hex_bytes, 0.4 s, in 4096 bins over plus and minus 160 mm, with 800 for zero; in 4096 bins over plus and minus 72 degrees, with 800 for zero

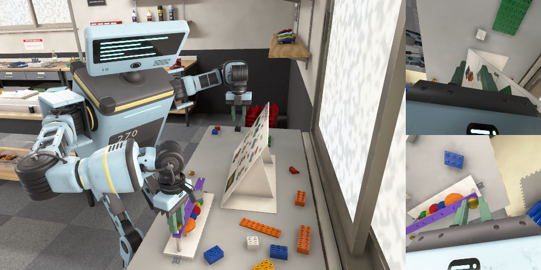R -97 530 595, 0 100 0, -49 0 -87, 24. L 143 456 1200, 0 100 0, 97 0 -23, 34. Base. Camera 638, -2 41 91, 100 5 0

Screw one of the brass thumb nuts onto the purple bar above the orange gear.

7F47FD857800800800E19800800800800800800AFF800800800
